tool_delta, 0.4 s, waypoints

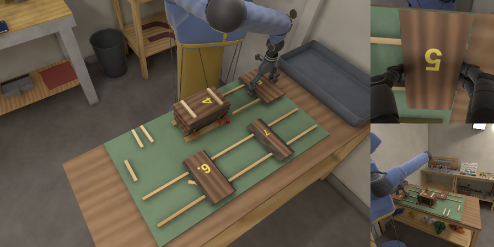R 411 995 998, 0 100 -1, 84 0 54, 126, tips 0 -75 178, 15 73 179, -15 73 179. Base. Camera 1032, 1 80 60, 100 -1 0

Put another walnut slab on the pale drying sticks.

R499499484500500501485t500528501i500477501m500478501 B500500500
